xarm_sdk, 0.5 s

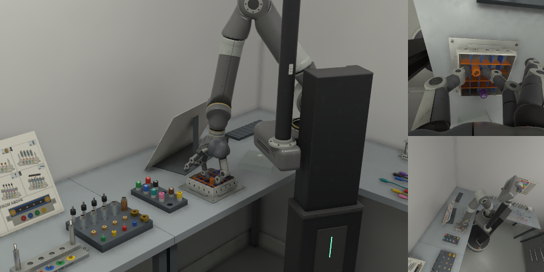R 200 311 61, 8 5 -100, 85 51 9, 22, tips 0 -24 176, 30 110 169, 0 21 178, -30 114 166. Camera -1583 871 976, 89 -26 -37, -28 -96 1
arm.set_servo_cartesian([199.5, 310.7, 61.4, 174.9, 0.0, 120.9])
arm.set_gripper_position(121)
arm.move_thumb(0.0, -23.5, 175.6)
arm.move_index(30.3, 109.6, 168.9)
arm.move_middle(0.0, 21.5, 177.7)
arm.move_ring(-30.3, 114.1, 166.0)

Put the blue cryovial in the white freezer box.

arm.set_servo_cartesian([199.9, 317.3, 83.2, 175.0, 0.3, 119.9])
arm.set_gripper_position(147)
arm.move_thumb(0.0, -25.5, 175.7)
arm.move_index(30.3, 123.6, 157.7)
arm.move_middle(0.0, 23.9, 177.7)
arm.move_ring(-30.3, 121.4, 160.1)
